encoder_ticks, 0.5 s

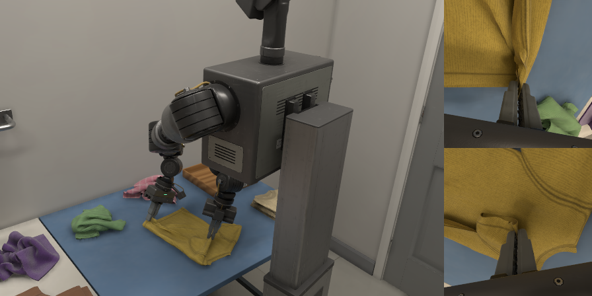R joints 49 11 -114 110 -46 -54 42, 240 0 842, 10 31 -95, -79 -56 -26, 2. L joints 58 -20 -111 29 -81 -26 146, 483 73 835, 6 47 -88, 2 88 47, 4. Torso joints 918. Base. Camera -600 942 1755, 59 -69 -41, -75 -66 4
2603,2174,756,3301,1522,1430,2524,2,2709,1826,783,2379,1125,1752,3714,4,918,0,0,2048

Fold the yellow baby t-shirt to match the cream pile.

2590,2207,742,3311,1607,1425,2466,1,2705,1817,778,2366,1124,1748,3713,2,918,0,0,2048
